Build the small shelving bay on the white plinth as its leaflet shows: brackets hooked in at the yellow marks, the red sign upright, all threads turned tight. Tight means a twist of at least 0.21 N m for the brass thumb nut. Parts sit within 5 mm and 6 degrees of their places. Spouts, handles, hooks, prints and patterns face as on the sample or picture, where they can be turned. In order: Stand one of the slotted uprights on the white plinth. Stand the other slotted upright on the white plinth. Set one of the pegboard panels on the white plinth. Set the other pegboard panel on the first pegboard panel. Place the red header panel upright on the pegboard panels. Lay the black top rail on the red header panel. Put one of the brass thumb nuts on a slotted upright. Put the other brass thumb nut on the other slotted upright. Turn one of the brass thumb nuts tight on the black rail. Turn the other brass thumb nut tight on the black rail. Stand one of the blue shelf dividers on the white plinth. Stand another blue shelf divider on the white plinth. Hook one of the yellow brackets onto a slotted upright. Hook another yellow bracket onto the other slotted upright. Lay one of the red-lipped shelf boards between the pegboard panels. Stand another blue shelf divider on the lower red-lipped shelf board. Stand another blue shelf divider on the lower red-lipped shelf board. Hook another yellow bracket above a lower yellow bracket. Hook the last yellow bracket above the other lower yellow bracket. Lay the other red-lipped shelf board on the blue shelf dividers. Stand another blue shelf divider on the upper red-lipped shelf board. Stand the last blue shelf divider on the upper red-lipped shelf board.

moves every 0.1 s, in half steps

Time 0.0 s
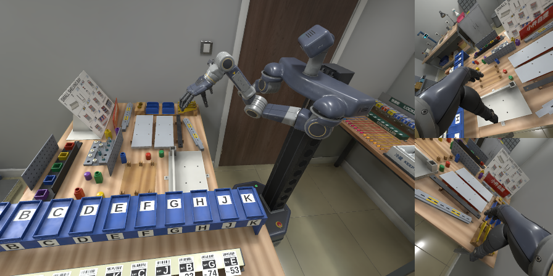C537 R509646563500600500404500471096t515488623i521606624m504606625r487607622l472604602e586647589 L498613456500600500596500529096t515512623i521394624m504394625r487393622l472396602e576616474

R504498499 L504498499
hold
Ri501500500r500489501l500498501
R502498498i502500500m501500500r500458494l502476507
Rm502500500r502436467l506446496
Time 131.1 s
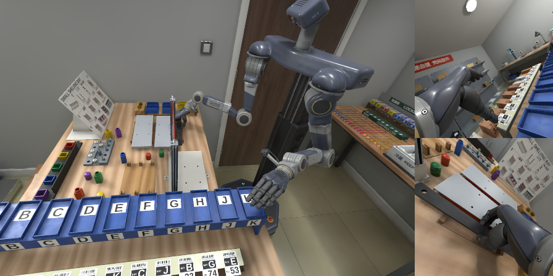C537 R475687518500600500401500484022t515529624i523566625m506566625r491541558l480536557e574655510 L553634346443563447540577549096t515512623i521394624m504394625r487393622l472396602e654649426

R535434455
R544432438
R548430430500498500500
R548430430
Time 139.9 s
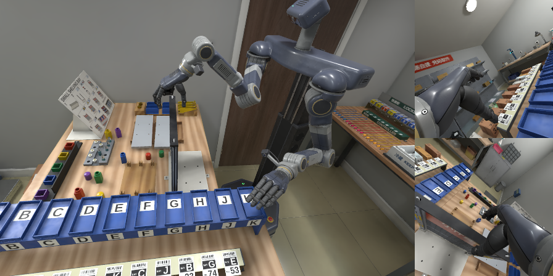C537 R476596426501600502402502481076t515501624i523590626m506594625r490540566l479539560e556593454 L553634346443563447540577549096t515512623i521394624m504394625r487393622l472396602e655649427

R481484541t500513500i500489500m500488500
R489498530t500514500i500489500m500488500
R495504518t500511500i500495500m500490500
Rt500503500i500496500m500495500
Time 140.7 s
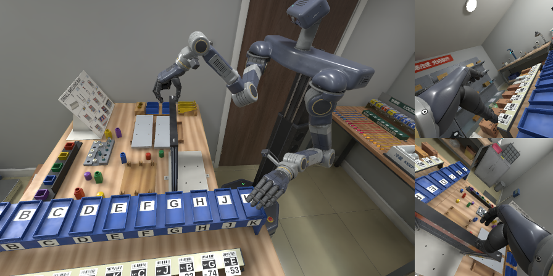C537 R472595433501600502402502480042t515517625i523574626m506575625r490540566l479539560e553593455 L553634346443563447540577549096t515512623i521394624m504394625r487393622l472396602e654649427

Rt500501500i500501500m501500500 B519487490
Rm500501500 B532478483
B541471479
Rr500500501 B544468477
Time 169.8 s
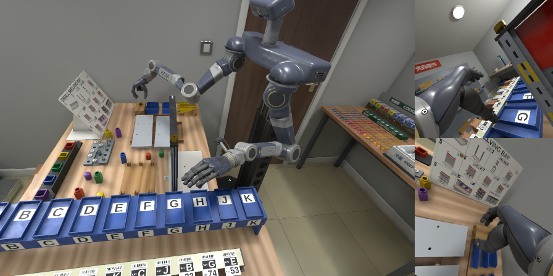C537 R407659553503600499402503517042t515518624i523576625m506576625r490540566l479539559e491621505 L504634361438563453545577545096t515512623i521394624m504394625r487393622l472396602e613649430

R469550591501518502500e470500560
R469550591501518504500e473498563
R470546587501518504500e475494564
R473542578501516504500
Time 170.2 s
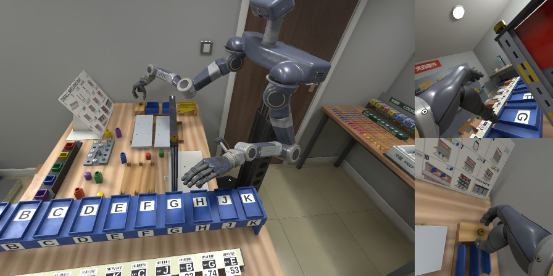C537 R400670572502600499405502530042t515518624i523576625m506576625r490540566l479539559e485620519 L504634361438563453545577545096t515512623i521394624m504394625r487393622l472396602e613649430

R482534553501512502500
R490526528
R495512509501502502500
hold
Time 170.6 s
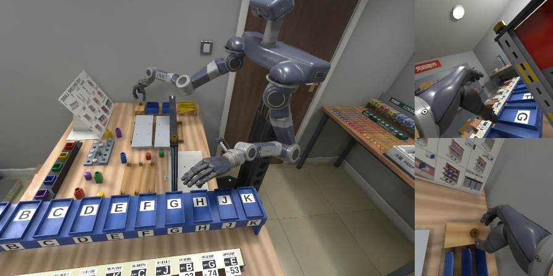C537 R396676581501600499407501536042t515518624i523576625m506576625r490540566l479539559e483620527 L504634361438563453545577544096t515512623i521394624m504394625r487393622l472396602e613649430

R502498499
hold
hold
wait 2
R505498497
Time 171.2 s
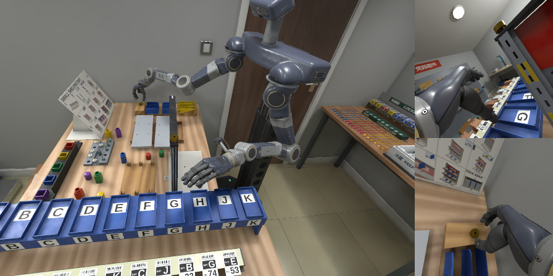C537 R396676580500600500407500536042t515518624i523576625m506576625r490540566l479539559e483620527 L504634361438563453545577545096t515512623i521394624m504394625r487393622l472396602e613649430

hold
R503498497
hold
hold
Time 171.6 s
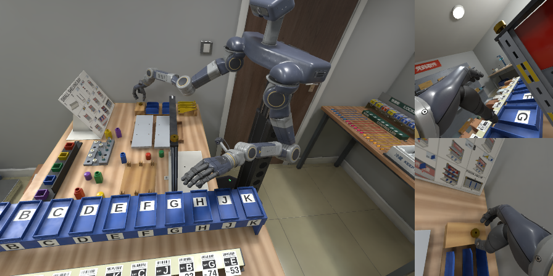C537 R397676580500600500407500536042t515518624i523576625m506576625r490540566l479539559e483620526 L504634361438563453545577545096t515512623i521394624m504394625r487393622l472396602e613649430

R502514501
R499530502502500501500
R499534502
R501530502
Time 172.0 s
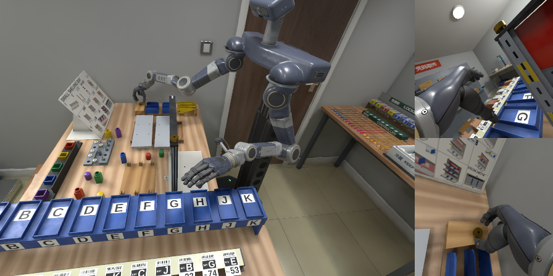C537 R396682580500600500407500536042t515518624i523576625m506576625r490540566l479539559e484622528 L504634361438563453545577545096t515512623i521394624m504394625r487393622l472396602e613649430

R502528501
R502524499
R504514499
hold
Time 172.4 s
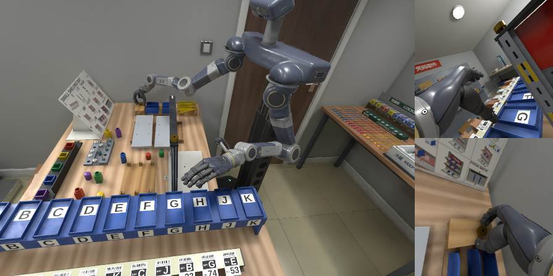C537 R396687580500600500407500536042t515518624i523576625m506576625r490540566l479539559e485623529 L504634361438563453545577545096t515512623i521394624m504394625r487393622l472396602e613649430

hold
hold
Rt500505500i500495500m500495500
hold
Ri500495500m500495500
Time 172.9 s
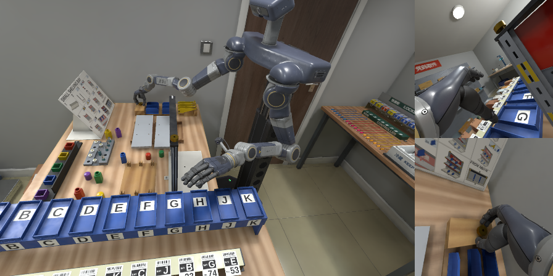C537 R396687580500600500407500536034t515522624i523571625m506571625r490540566l479539559e485623529 L504634361438563453545577545096t515512623i521394624m504394625r487393622l472396602e613649430

Rt500504500i500495500m500495500
Rt500504500i500495500m500495500
Rt500504500i500495500m500495500
Rt500504500i500495500m500495500
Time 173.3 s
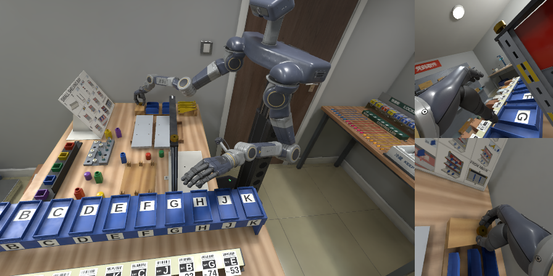C537 R396687580500600500407500536025t515526624i523566626m506566625r490540566l479539559e485623529 L504634361438563453545577545096t515512623i521394624m504394625r487393622l472396602e613649430

Rt500504500i500495500m500495500
Rt500499500i500494500m500499500
R502498501t500505499i500498499m500498499r500500499
Rt501514496i499496498m500495497r500500497l500500498
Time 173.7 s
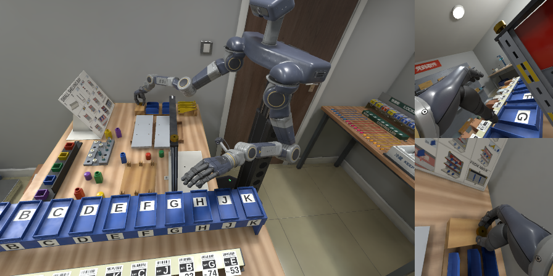C537 R396687580500600500407500536022t515526625i524563626m506564625r490540566l479539559e485623529 L504634361438563453545577545096t515512623i521394624m504394625r487393622l472396602e613649430

Rt502520494i499494497m500492496l500500497
Rt501515496i499494498m500494497r500500497
Ri499492498m500493497r500500497l501501497
Rt501514496m499492497r500500497
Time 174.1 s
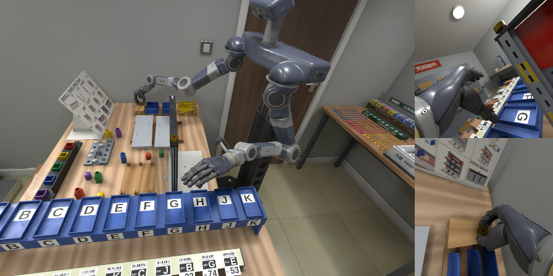C537 R396687580500600500407500536020t515528624i524563625m507564625r490540562l479540556e484623529 L504634361438563453545577545096t515512623i521394624m504394625r487393622l472396602e613649430

Rt501515496r500500497l501501498
Rr500500497l500500498
Rt501516496l500500498
Ri499492497r500501497l500500498
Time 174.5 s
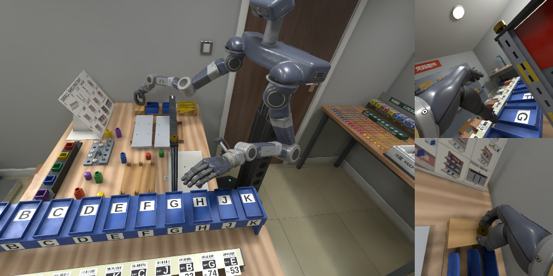C537 R396687580500600500407500536020t515528624i524563625m506563625r490540559l479540553e484623529 L504634361438563453545577545096t515512623i521394624m504394625r487393622l472396602e613649430

Rl501499502
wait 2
Rl501499502
hold
Rl501499502
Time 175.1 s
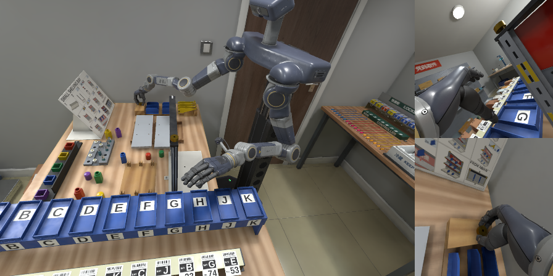C537 R396687580500600500407500536020t515528624i524563625m506563625r490541557l480538556e484623529 L504634361438563453545577545096t515512623i521394624m504394625r487393622l472396602e613649430

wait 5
Li501500500r500508501l500501501
Li502500500m501500500r500538496l502520507
Lm502500500r502563471l505552499
Li502500500r502554450l507563471
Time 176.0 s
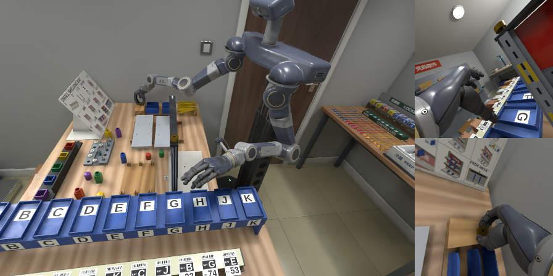C537 R396687580500600500407500536020t515528624i524563625m506563625r490541557l480538557e484623529 L504634361438563453545577545096t515512623i523395624m505394625r487432616l474419609e613649430

Lr503528451l505542452
Ll502514460
Ll500500484
Lr500499497l501500498
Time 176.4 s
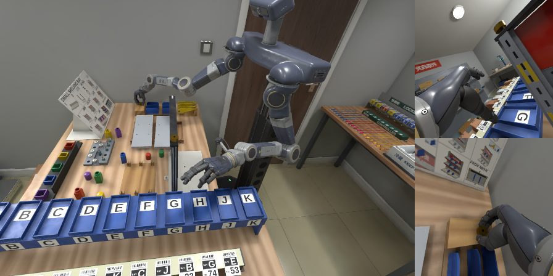C537 R396687580500600500407500536020t515528624i524563625m506563625r490541557l480538557e484623529 L504634361438563453545577545096t515512623i524395624m506394625r490460568l478461562e613649430

R502490501 Lt500492501i500511501m500508500r500499498l501500497
R502478501 Lt500488501i500515501m500512500
R500462494500496500500 L502500501t500488501i500513500m500512500
R498448485501490498500 L501500502499498502500t500488500i500511500m500512500
